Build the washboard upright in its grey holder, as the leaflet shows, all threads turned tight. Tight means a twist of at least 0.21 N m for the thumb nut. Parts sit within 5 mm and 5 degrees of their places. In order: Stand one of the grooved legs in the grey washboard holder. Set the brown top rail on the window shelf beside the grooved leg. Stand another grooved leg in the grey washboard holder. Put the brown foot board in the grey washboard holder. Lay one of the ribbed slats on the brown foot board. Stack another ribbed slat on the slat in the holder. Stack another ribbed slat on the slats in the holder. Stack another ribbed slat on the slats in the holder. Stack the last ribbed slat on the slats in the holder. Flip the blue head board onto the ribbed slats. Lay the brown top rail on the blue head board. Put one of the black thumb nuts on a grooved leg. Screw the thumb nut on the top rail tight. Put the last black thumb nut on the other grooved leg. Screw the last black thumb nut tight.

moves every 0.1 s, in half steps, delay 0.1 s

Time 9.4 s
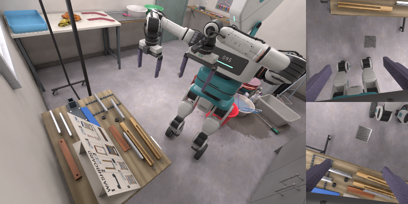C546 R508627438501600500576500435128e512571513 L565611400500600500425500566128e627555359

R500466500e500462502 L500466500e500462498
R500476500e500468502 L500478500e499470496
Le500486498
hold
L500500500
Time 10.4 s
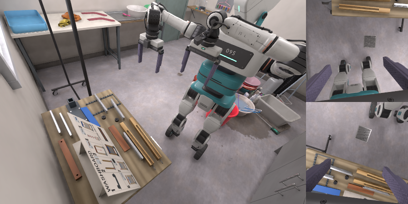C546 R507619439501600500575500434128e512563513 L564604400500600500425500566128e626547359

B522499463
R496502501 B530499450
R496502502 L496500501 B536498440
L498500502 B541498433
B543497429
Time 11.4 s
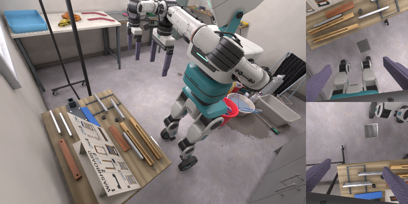C546 R482620473501600500541499409128e517563538 L517604414500600500459500591128e559547351

B518499470
R502500498 B509500485
R502498498 L502498498 B504500500
R502498498 B507500516
B516500531
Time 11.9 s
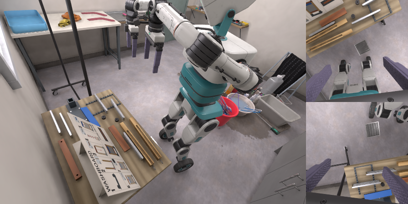C546 R478619479500600499535499406128e518563542 L509604418500600500466500594128e543547352

R496502497 L496502497 B525501544
B532502555
R498500496 B537502564
R499500496 L502500498 B540502569
B541503571
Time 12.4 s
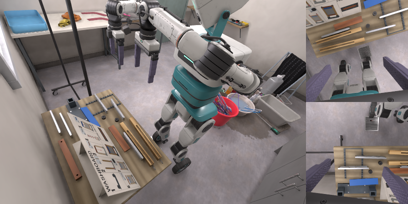C546 R457619447501600500553499415128e488563520 L500604393500600500448500585128e546547337

B540503570
B537502566
B532502558
B526502547
B519501534
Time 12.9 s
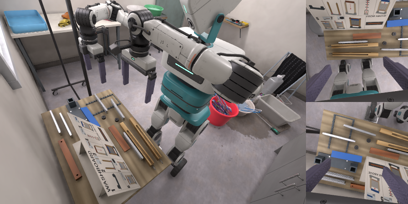C546 R440620401501600500572500430128e451563479 L495604360500600500429500570128e554547317

R501498504 B511500520
hold
R501498506 L501498506
hold
hold
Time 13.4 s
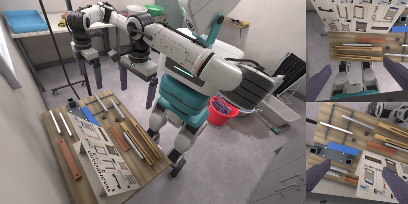C546 R438619393501600500575500434128e443563466 L495604354500600500425500566128e557547312

hold
hold
L500500500
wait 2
R514512496502494500460 L509490493504500503500
R529528492506486499460 L520478481509500507500
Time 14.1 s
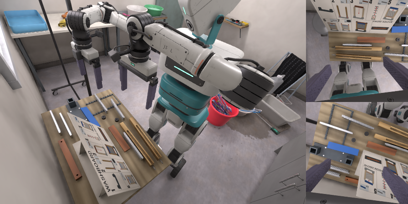C546 R438619392501600500575500434128e443563467 L495604354500600500425500566128e557547312

R550548483512476500460 L532462468516498512500
R568562477516468500500 L541452456522498515500
R577570474516464500460 L548444451527498519500
R578572476516464498460e489492417 L550442451527498519500
R576572478516464498500 L548442453524498517500
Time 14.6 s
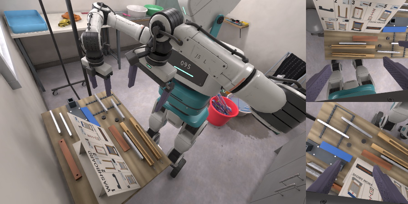C546 R453633388499599511589506454071e440562454 L504593345487598516426480564128e575549298

R576570476516462498500 L545446456524498515500
R576572476516462498500 L536456465518498512500
R575570474516464498500 L525472477511498509500
R573570474516464498500 L511486489506500503500
R573570474516464498500e535532381
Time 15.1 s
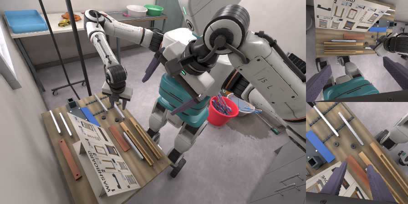C546 R474653381494596526599510489050e441565425 L515580334473590533429458556128e595555289

R573572474516464500500 Le502490504
R573570474514462500500
R575570474514462498500
R573570472516464498500
R571570473516464498500
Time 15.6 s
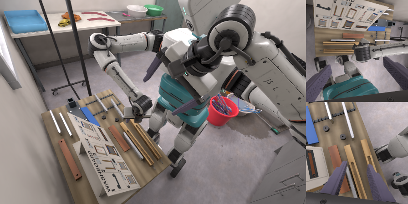C546 R494672374483591537596508525050e454577393 L515579334474590535429458556128e596554290

R571570473514464498500
R567570475514466498500
R558566478512470498500
R536552485506482499500e552558483
R515534492502492500500e522542499
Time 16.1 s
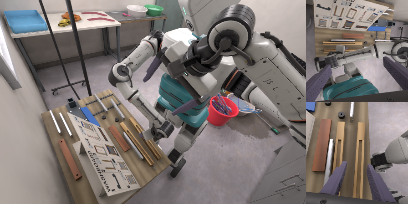C546 R512691367471585544583500555050e479596375 L515580334474590535429458556128e595554290

R506516497
hold
R500500500498500500500
R498500500
R498502500
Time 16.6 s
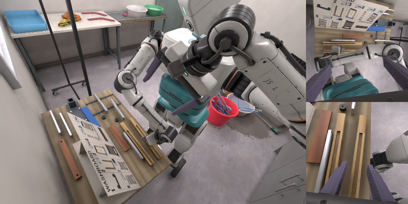C546 R515696366469585543581500558050e482601374 L515580334474590535429458556128e595554290

R498508502
R499516504
R497526506e497526510
R495534507e492538519
R495536507
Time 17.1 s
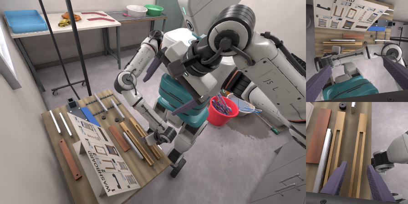C546 R514699367469585543581500558050e482604375 L515580334474590535429458556128e596554290

R495534507498498500500
R497526506
R499518504
hold
R498502500
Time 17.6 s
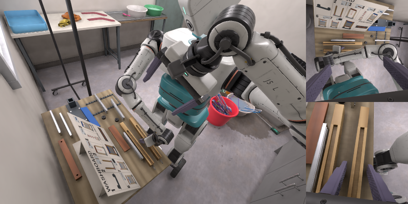C546 R513707369469585542581501559050e482610378 L515580334474590535429458556128e596554290

R500500500500500500460
R500500500500500500460
R500500500500500500460
hold
R500500500500500500463
hold
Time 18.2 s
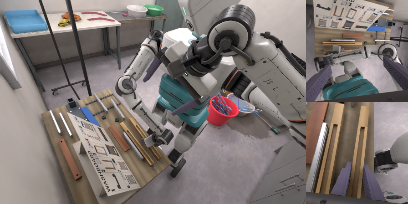C546 R513707369469585542581501559026e482611378 L515580334474590535429458556128e596554290

R500498500
R500490500
R500478500
R500462500
R500450500
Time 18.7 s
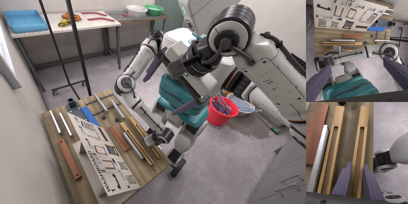C546 R513704369469585542581501559026e481609378 L515580334474590535429458556128e596554290

R500456500
R500470500
hold
R500496502
hold
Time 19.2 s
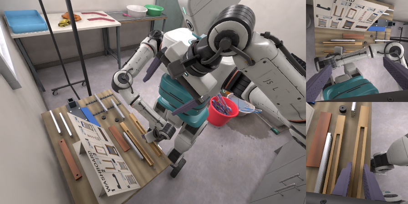C546 R513696369469585542581501559025e478604377 L515580334474590535429458556128e596554290

hold
R485490506497508506500
R467480512492518513500
R445466523482530520500e452460518
R423454532478538529500
R414448535474544534500
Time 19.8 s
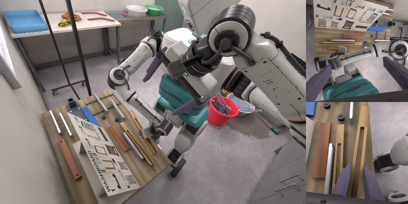C546 R506692372466585540587512547025e472600380 L515580334474590535429458556128e596554290

R412446538474546534500
R412446538476546533500
R412446538476546533500
R412446540474546536500
R412446540474546536500e461450553 Le502500500
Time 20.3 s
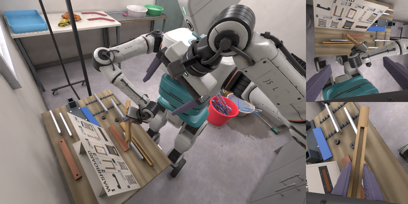C546 R482678382456583535589546501025e455586393 L515580334474590535429458556128e596554290

R414446539474546534500
R414444539474544534500
R414444539476544535500
R412446540476546535500
R414446539474546534500
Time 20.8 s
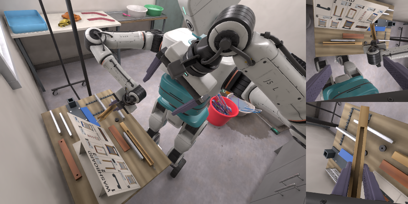C546 R458663393446576536560565453025e444574410 L515580334474590535429458556128e596554290

R415446541474546534500e481466573
R413454542474544534500e487472570
R409462542474544536500e489484570
R405472543474546536500e491496568
R405480543474546534500e494502561
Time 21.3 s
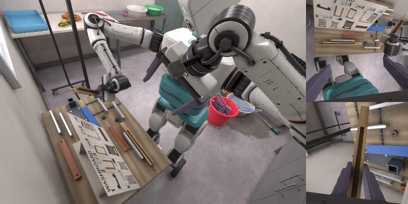C546 R434650404440568543511560421025e439567431 L515580334474590535429458556128e596554290

R405484543474544534500e496506559
R405484543474544534500e498506551
R403486543474544534500e500506546
R403486543474544534500e501508538
R405484543474544536500e502506528
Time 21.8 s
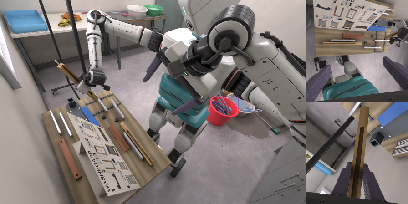C546 R408645416441561553459534415025e438568446 L515580334474590535429458556128e596554290

R407486542474542534500e501508520
R416492535476538531500
R429500529479532527500
R456510518488520516500
R480514505495508507500
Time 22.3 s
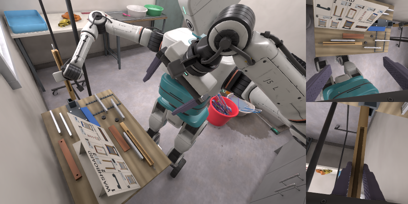C546 R384643428446557562424499435025e438571451 L515580334474590535429458556128e596554290

R496512499
hold
R502500498
hold
hold
hold
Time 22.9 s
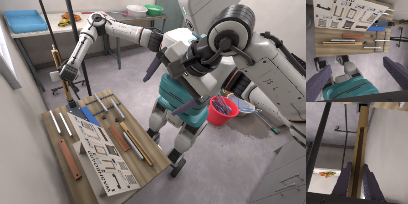C546 R382645428447557562422495438025e438573450 L515580334474590535429458556128e596554290

R501502510492500501500e504506530
R503504522486500502500e507514554
R504506530482500502500e513514571
R502508528480500503500e514514565
R500510518488500502500
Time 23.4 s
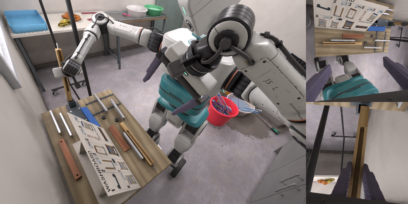C546 R382646433445563556422487438025e439575460 L515580334474590535429458556128e596554290

R501512508496500501500
R500514500
R500510500
R501506504
R501502506
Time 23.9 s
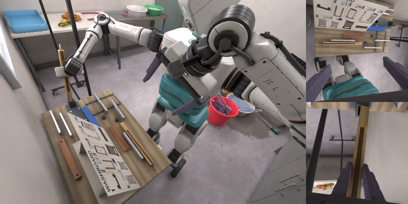C546 R382649435445565553422484439026e441577465 L515580334474590535429458556128e596554290

R501500510
R501500510
R500500502504500499500
R499498492508500499500
R498498484514500498500
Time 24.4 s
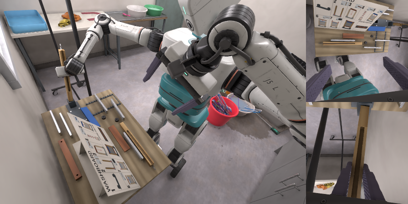C546 R382649436445564554422485439025e441577466 L515580334474590535429458556128e596554290

R499498480516500498500
R499500478516500498500
R499500478516500498500
R497502480514500498500
R498504482512500498500
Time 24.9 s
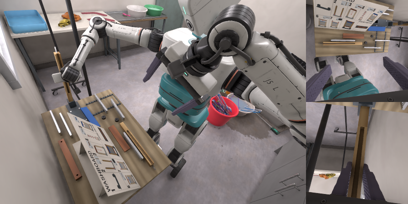C546 R382649430446557563422495438025e438577453 L515580334474590535429458556128e596554290

R500504484510500499500
R500506486508500499500
R499508490
R499506494
hold
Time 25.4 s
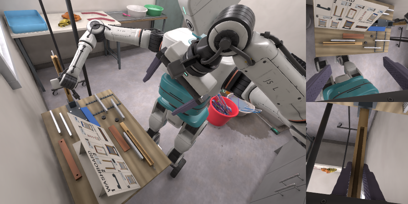C546 R381651427447553567422500438025e437579445 L515580334474590535429458556128e596554290

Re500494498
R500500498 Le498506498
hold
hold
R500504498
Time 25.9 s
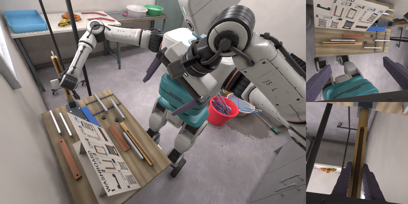C546 R381651427447552567422500438025e437579444 L515580334474590535429458556128e595555289

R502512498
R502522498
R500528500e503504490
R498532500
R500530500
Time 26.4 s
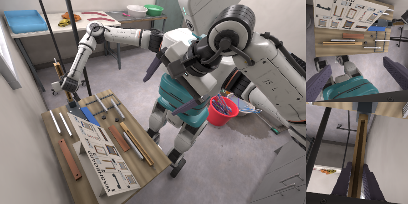C546 R381656426447553566422500438026e437580442 L515580334474590535429458556128e595555289

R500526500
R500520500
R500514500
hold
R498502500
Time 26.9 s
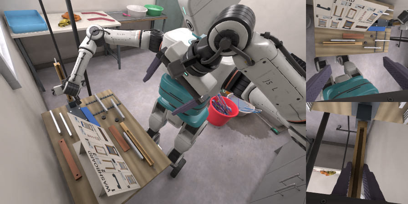C546 R381662426447553566422500438026e437583440 L515580334474590535429458556128e595555289

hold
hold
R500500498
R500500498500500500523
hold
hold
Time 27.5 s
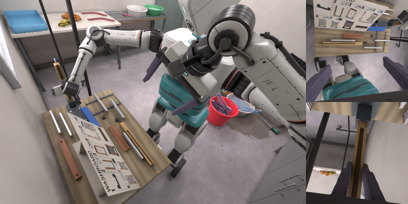C546 R381662426447553567422501438027e437584440 L515580334474590535429458556128e595555289

hold
R502500500
R509500491
R517500478500498500496
R527496460502490498500
